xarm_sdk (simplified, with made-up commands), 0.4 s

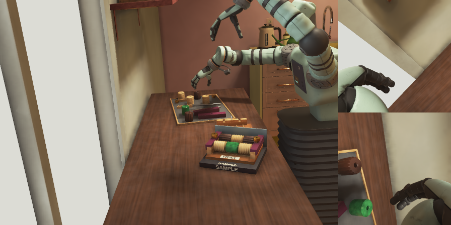R 566 -130 169, 15 -47 -87, 95 31 -1, 64, tips 13 1 105, 20 75 106, 5 78 105. L 472 337 464, 0 0 -100, -100 0 0, 81, tips 13 10 103, 18 -89 104, 3 -90 105. Base. Camera 598 1672 625, 8 -95 -31, -100 -5 -8
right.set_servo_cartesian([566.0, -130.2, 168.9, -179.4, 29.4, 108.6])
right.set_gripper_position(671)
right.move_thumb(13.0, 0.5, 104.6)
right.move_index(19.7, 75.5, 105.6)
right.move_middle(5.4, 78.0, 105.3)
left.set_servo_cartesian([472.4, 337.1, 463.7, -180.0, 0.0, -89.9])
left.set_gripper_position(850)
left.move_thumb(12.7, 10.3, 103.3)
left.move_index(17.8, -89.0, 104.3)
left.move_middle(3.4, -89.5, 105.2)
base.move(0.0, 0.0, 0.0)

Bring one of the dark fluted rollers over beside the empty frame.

right.set_servo_cartesian([613.0, -59.2, 116.3, -179.5, 40.1, 104.5])
right.set_gripper_position(453)
right.move_thumb(13.0, 19.6, 103.5)
right.move_index(19.6, 67.4, 105.5)
right.move_middle(5.4, 67.6, 104.3)
left.set_servo_cartesian([472.7, 338.4, 463.3, -180.0, 0.0, -89.9])
base.move(-0.1, 0.0, 0.0)
